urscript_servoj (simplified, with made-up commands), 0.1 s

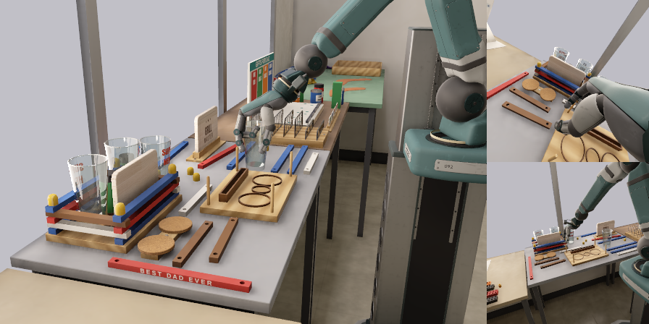R joints 71 13 124 3 30, 258 -481 992, 32 -2 -95, -7 -100 0, 18, tips 15 24 124, 16 70 125, 6 44 74. Torso joints 608. Base. Camera 1296 -296 1312, -93 -18 -32, -20 98 1
servoj([1.2379, 0.2192, 2.1592, 0.0474, 0.5173])
rq_move(207)
set_thumb([0.015, 0.024, 0.124])
set_index([0.016, 0.070, 0.125])
set_middle([0.006, 0.044, 0.074])
set_torso([0.608])
set_base([0.000, 0.000, 0.0000])

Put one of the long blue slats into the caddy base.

servoj([1.2390, 0.2178, 2.1603, 0.0473, 0.5171])
rq_move(208)
set_thumb([0.016, 0.024, 0.124])
set_index([0.015, 0.070, 0.125])
set_base([-0.058, 0.001, -0.0191])
